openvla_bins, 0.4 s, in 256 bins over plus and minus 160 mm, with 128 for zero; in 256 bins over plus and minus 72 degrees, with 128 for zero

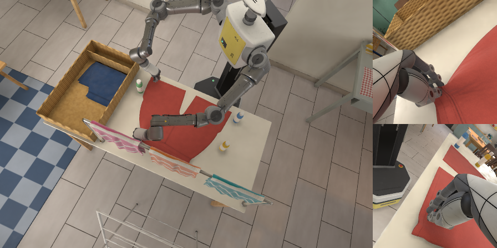R -222 -330 1566, -10 35 93, 90 43 -6, 0, tips 18 46 134, 25 58 136, 7 57 135, -11 57 132. L -286 80 1420, -10 35 93, 96 29 0, 0, tips 18 -47 132, 28 -59 135, 6 -59 135, -11 -54 131. Base. Camera 2218, 10 -34 -93

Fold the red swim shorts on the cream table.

128 130 129 128 128 128 143 125 106 127 127 149 127 128 149 128 128 148 127 128 128 128 128 128 128 0 128 128 128 128 128 128 128 128 128 128 128 128 128 128 128
